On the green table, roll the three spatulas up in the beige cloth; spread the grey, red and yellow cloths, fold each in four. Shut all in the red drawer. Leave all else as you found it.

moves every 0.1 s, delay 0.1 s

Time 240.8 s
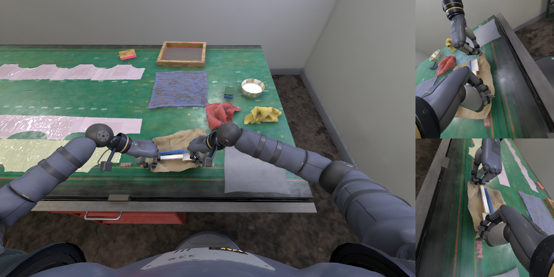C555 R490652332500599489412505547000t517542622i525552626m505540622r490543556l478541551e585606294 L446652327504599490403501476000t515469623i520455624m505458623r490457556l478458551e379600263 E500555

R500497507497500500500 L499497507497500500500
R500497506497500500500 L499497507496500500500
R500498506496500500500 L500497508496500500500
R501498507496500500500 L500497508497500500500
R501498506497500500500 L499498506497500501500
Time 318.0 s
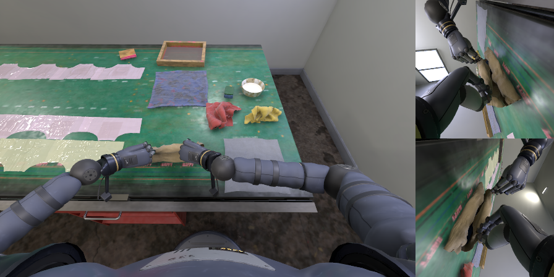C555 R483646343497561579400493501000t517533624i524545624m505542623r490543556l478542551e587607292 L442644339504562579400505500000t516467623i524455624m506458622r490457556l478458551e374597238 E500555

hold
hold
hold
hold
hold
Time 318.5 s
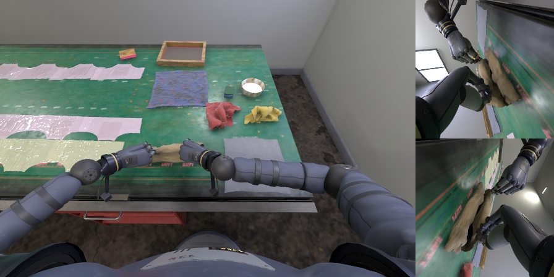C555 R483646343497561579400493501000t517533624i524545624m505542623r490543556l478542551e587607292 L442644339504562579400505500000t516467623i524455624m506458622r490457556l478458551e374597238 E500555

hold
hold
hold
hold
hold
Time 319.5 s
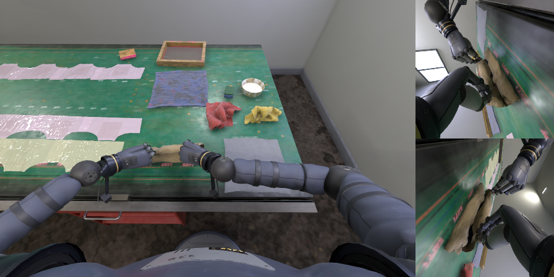C555 R483646342497561579400493502000t517533624i524545624m505542623r490543556l478542551e587608291 L442644337504561579400505501000t516467623i524455624m506458622r490457556l478458551e373597238 E500555

R500504492 L500504492
R501504492 L500504493
R501504493 L500504493500500501500
R500504493 L500505493
R500504493 L500505493
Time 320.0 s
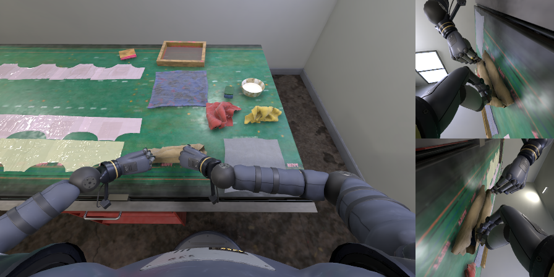C555 R483648338497561579400493502000t517533624i524545624m505542623r490543556l478542551e587610289 L442647333504562579400505501000t516467623i524455624m506458622r490457556l478458551e372595235 E500555

R500504493500500501500 L500506493
R501505493 L500505494
R501505493499500500500 L499505494
R500504494 L500506494499500500500
R500505494499500500500 L500507494498500500500
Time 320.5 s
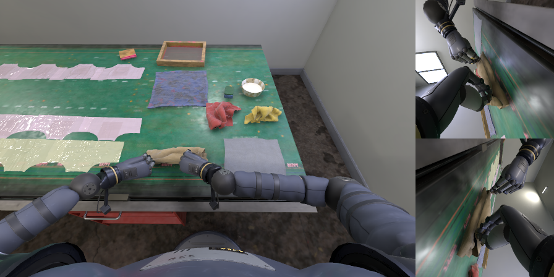C555 R483651334497562579400492502000t517533624i524545624m505542623r490543556l478542551e587613286 L442650330504562579400505501000t516467623i524455624m506458622r490457556l478458551e372594234 E500555

R500505493498500500500 L500507494
R501505493 L499506495499500500500
R501504495499500500500 L499505496499500500500
R500504497499500500500 L500504497499500500500
R500502498 L500502498499500500500
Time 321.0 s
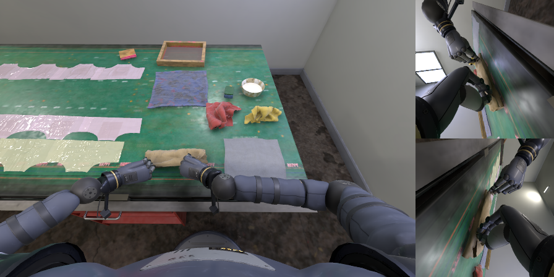C555 R483653331497564577400492503000t517533624i524545624m505542623r490543556l478542551e587614284 L442653327504564577400505501000t516467623i524455624m506458622r490457556l478458551e371593233 E500555

hold
hold
hold
R500501499 L500500499
R500501497 L500501498
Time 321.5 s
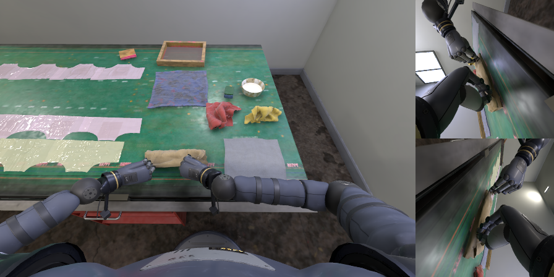C555 R483654330497564577400492503000t517533624i524545624m505542623r490543556l478542551e587614283 L441654327504564577400505501000t516467623i524455624m506458622r490457556l478458551e371593233 E500555

R500501495 L500502497
R501502495e501499500 L500503496
R501502495 L500503496
R501502495 L500503496
R500503494 L500503497
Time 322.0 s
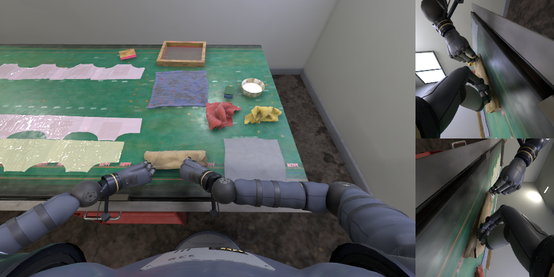C555 R483655328497564577400492503000t517533624i524545624m505542623r490543556l478542551e588614283 L441655325504564577400505501000t516467623i524455624m506458622r490457556l478458551e371592233 E500555

R500503495 L500502497
R500503495t500519494 L500502497
R501503495499500500500 L500503497
R501503496 L500504497
R501503496499500500500 L500503497499500500500
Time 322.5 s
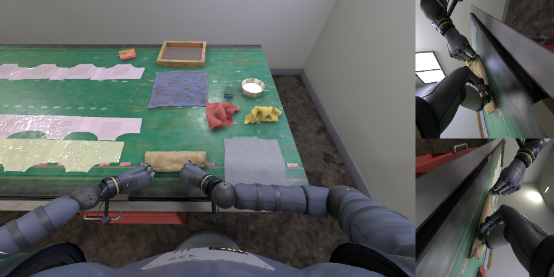C555 R483657325497564576400492503000t517533624i524545624m505542623r490543556l478542551e588616281 L441657323504564577400505501000t516467623i524455624m506458622r490457556l478458551e371592232 E500555

R500504496498500500500 L500503498498500500500
R500504496t500518493 L500503498498500500500
R500503497499500500500 L500503499
R501502498499500500500 L500502499499500500500
R501501499499500500500
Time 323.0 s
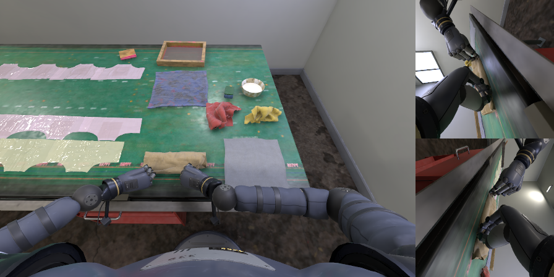C555 R484659323497566575400492503000t517534624i524545624m505542623r490543556l478542551e588616280 L441659322504566575400505501000t516467623i524455624m506458622r490457556l478458551e371592232 E500555

hold
R500500500
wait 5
Rt500516494i497494497m500497497l500500501 Lt501484495i497505498m499502499r500500501
Rt499507498i500504501m501508501r500499502 L500500499t500493498i500495501m500491502r500502504l500500502
Rt499495500i501517502m501521503r500498506l501498504 Lt500505500i502480503m502478503r500503508l501503505
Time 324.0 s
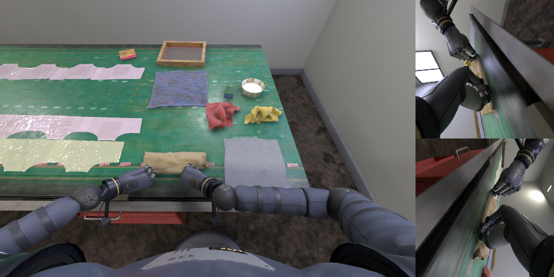C555 R484659323497567574400492503000t517534623i524546624m504542622r490543556l478542551e588616280 L441659322504567575400505501000t516466623i523454624m506458622r490457556l478458551e371592232 E500555

R501500499t498489501i500522501m501523503r500497507l501498507 Lt499511501i502479501m501474503r500501505l501502507
Rt499487502m502518501r500499507 Lt499513502i501482500m500479501r500500503
R500500500i499511500m501511500l500499504 Lt499507501i499489499m499490500r500500502l500500503
Rt500497500r500500502l500500502 Ll500500502
Rr500500501 L499500500r500500502
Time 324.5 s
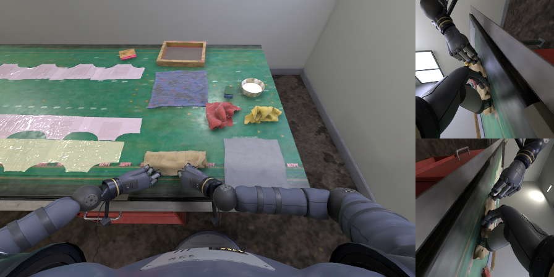C555 R484659323497567574400492503032t515523625i524570626m506570625r490540565l478539559e588616279 L441659322504567575400505501032t515477624i524430626m506429625r490459564l478461559e371592232 E500555

Rr500500501 Lr500500502
L500500500
hold
R501499499 L500500500
L499500499e500500499
R502500499 L498500499e499499499
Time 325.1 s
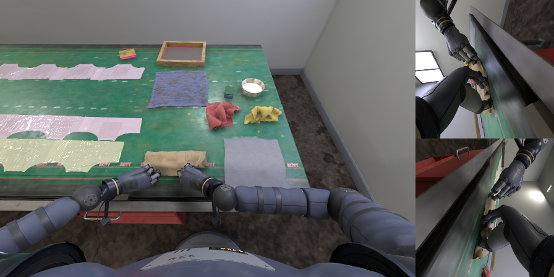C555 R484659323497567574400492503032t515523624i524570626m506571625r490540566l478539559e588616279 L441659322504567575400505501033t515477624i524429625m506429625r490459566l478461560e371591232 E500555

L498499499
R501499499500499500500
L499500499
R501500500
L499500500
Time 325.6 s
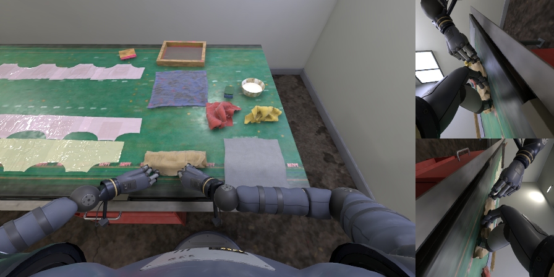C555 R484658322496567574400492502032t515523624i524570626m506571625r490540566l478539559e589616279 L440658321504567575400505501033t515477624i524429625m506429625r490459566l478461560e370590232 E500555

R501500500
hold
hold
R501497497499501500500 L499497497498500499500
R502494494498501501500 L498494493497500499500
R504491491496501501500 L497491490496499499500
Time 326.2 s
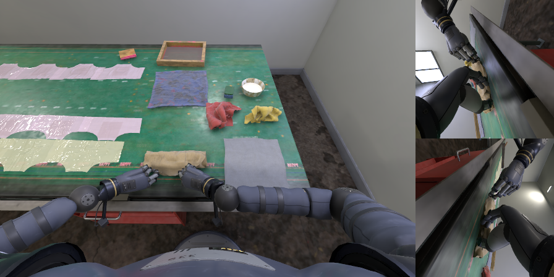C555 R485658322497567574400492503032t515523624i524570626m506571625r490540566l478539559e590616279 L440658321504567574400505501033t515477624i524429625m506429625r490459566l478461560e369589233 E500555

R505489490495502501500 L496489490495498498500
R505488492495503502500 L496488492494497498500
R505489495494503503500 L496488495494497498500
R506489499493503503500 L495488498494497498500
R506488501494504503500 L495488500493496497500
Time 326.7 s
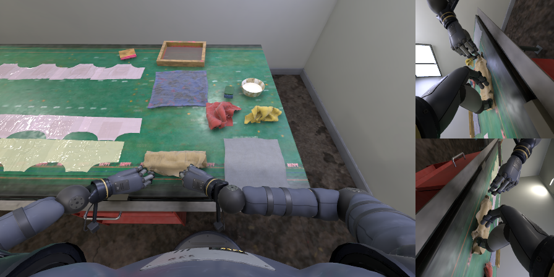C555 R487652317497574568401489507032t515523624i524570626m506571625r490540566l478539559e593614279 L438652316504574567400509496033t515477624i524429625m506429625r490459566l478461560e366581232 E500555

R506488501494505503500 L496489501493495497500
R506489500493506503500 L496489501494495497500
R506488500493507504500 L495488501494495496500
R507488501493508504500 L495488501493494496500e498492499
R507489501493508505500 L495489501493493496500
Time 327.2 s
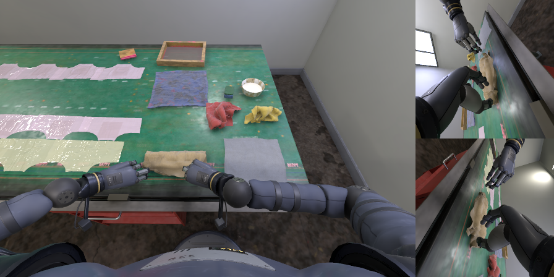C555 R491646317498582558403484519032t515523624i524570626m506571625r490540566l478539559e595612279 L435646316503582557402514486033t515477624i524429625m506429625r490459566l478461560e364575232 E500555

R507489501494509505500 L495489501493492495500
R508489501494510506500e504499497 L495489501494492495500
R508489501493510506500e505499497 L495489501494491495500
R507491501494508505500 L496491501494492496500
R505493500496506504500 L497493500496494497500
